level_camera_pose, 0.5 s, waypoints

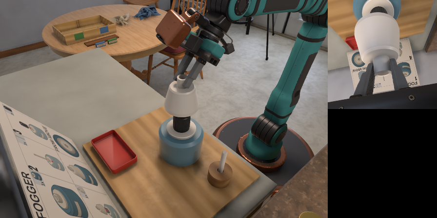R 49 352 551, -49 80 -36, 59 0 -81, 29. Camera 635, 0 63 77, 100 1 0
R512588388451580464559500419029

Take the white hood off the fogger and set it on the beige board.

R506596413447580470549500413000
